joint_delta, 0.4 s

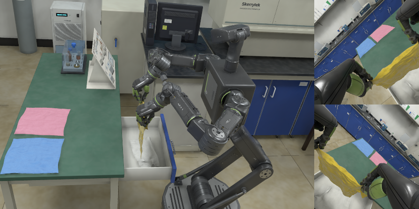R joints 87 21 -69 113 58 -101 73, 457 -9 1031, -1 0 -100, 99 14 -1, 0, tips 15 35 124, 25 45 124, 6 45 124, -10 43 56, -22 42 51. L joints 97 57 -80 124 69 -83 62, 456 187 1028, 1 0 -100, -99 11 -1, 0, tips 18 -34 123, 25 -46 124, 5 -40 122, -10 -43 56, -22 -42 51. Torso joints 381. Base. Camera 626 1368 1918, -16 -82 -55, -99 13 9

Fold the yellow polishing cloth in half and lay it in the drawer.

R488538499564508493525500t503529487i494490495m498488493r500500500l500500500 L494482496544485480557500t500476490i494512494m499506496r500500500l501501501 T503 B500500500
